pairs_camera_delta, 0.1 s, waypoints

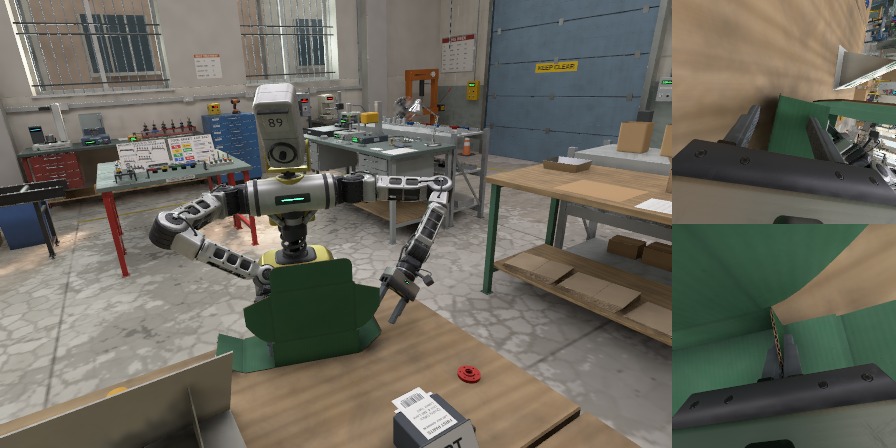R -171 350 1089, 16 96 -24, -98 12 -18, 2. L 137 254 1130, -51 81 -27, -72 -58 -38, 66. Base. Camera 1541, -5 -94 -34

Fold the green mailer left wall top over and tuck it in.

R: position x=-1 y=+0 z=+0 rotation rx=+0.0 ry=+0.1 rz=-0.3 grip=-2 | L: position x=-50 y=+6 z=-9 rotation rx=+0.0 ry=+0.3 rz=+0.0 grip=+1 | base forward=+0 left=+0 turn_left=+0.0
